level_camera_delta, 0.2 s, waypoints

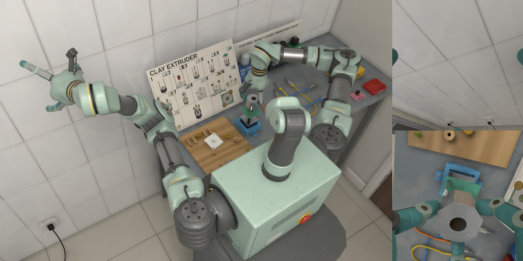R 248 1058 1008, 0 100 -1, -27 1 96, 47, tips 0 -31 146, 27 16 146, -27 16 146. L -394 694 728, -69 35 63, 68 2 74, 142, tips 0 82 147, 71 -41 147, -71 -41 147. Base. Camera 1236, 1 78 62, 100 -1 0

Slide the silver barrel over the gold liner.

R500501500500500500485t500516494i479489491m520490492 L500500500 B500500500
